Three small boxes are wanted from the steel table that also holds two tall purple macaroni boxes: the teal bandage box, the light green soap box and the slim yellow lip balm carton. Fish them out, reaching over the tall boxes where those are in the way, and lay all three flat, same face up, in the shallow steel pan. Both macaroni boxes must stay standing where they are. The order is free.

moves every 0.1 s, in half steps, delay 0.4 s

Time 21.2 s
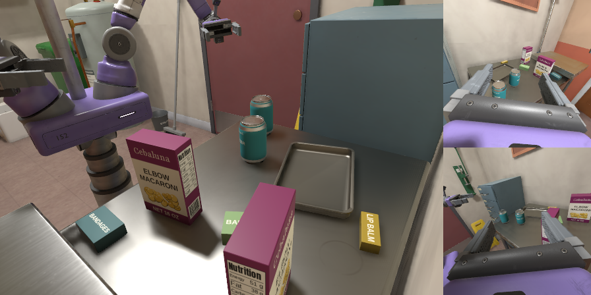C529 R409527396599507512512502401094e325459416 L499529486521507402402505480094e445464529

hold
L501502498
L508504494501500498500
L516510485505502497500
L526518473510504495500
L537524460512504492500
L549528450513504491500
L556532435515506486500
L565532419517506483500e542526488
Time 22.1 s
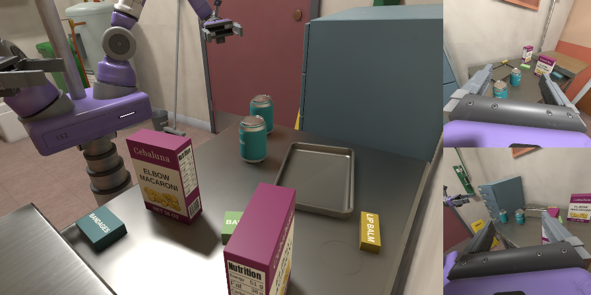C529 R409527396599507512512502401094e325459416 L501530484520509402402507481094e447465528

L572528404517504480500e543528484
L576522388516502479500e545532475
L576516370514500478500e547534467
L573506354512498476500e548536460
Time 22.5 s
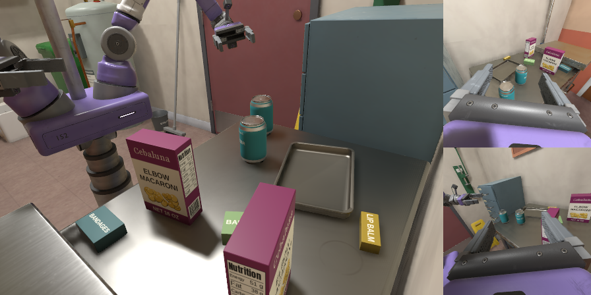C529 R409527396599507512512502401094e325459416 L512537472517517403402517486094e455470526

L571494342511494475500e548538451
L563482332507490477500e546542444
L551470328504488480500e542544436
L539462327502486486500e537544429
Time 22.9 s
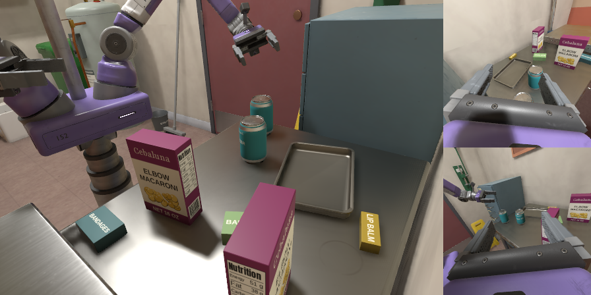C529 R409527396599507512512502401094e325459416 L528541447518525405406534491094e465477519

L526454329501482490500e530544423
L513454339500480497500e523546419
L501458352499480504500e515546415
L490464367499480510500e510546416
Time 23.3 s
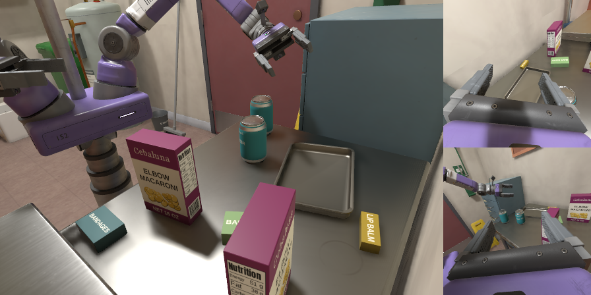C529 R409527396599507512512502401094e325459416 L540537411528526407413548488094e474487506

L479476381504480517500e502546415
L470490397506480524500e494544415
L458506411509484529500e485542416
L451520426511486530500e480538419
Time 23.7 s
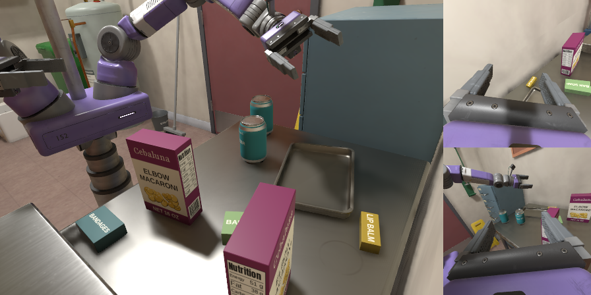C529 R409527396599507512512502401094e325459416 L541528378540526412416549476094e478496488

L440534438515490532500e476534427
L435542449517494533500e474530432
L432546460518496534500e469528441
L431550470518498531500e472528447
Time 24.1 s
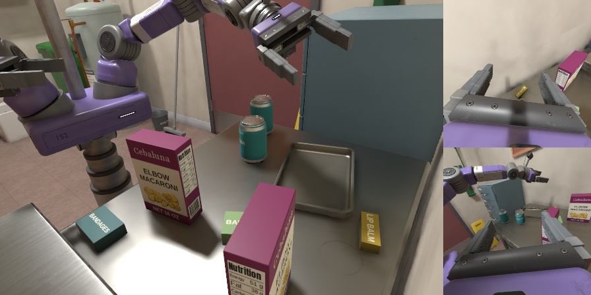C529 R409527396599507512512502401094e325459416 L535527359545536418413537468094e476503475

L432548478518500529500e474524456
L438544483516502524500
L447538488514504523500
L456532493511502518500
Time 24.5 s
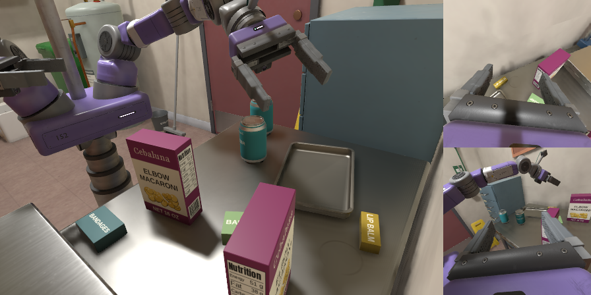C529 R409527396599507512512502401094e325459416 L519536346536558427407516467094e469511457

L466524497508502512500
L480512499505502507500
L493504499
hold
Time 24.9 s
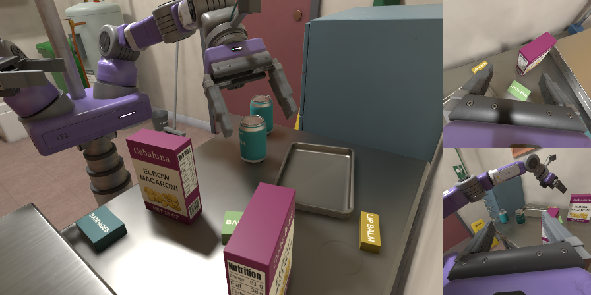C529 R409527396599507512512502401094e325459416 L508545344525570433405505469094e465514452

hold
hold
R500502500 L500502500
R500512500e500514500 L500512500e500518497
